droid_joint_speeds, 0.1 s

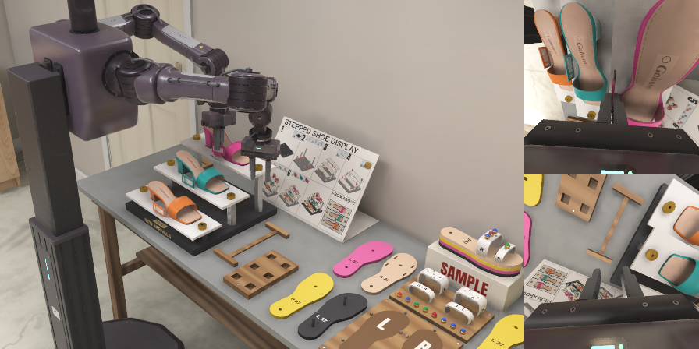R joints 103 69 -120 113 -71 -3 101, 406 -328 219, 0 0 -100, -51 86 0, 36. L joints 96 -1 -111 79 -63 20 82, 432 -96 228, -17 -14 -98, 99 -1 -17, 2. Torso joints 878. Base. Camera -712 -1515 1106, 61 64 -48, 73 -69 1

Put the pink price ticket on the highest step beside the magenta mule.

[0.00, 0.00, 0.00, 0.00, 0.00, 0.00, 0.00, 0.68, -0.02, 0.15, -0.02, 0.14, 0.03, -0.07, -0.03, 1.00, 0.000, 0.000, 0.000, 0.00]
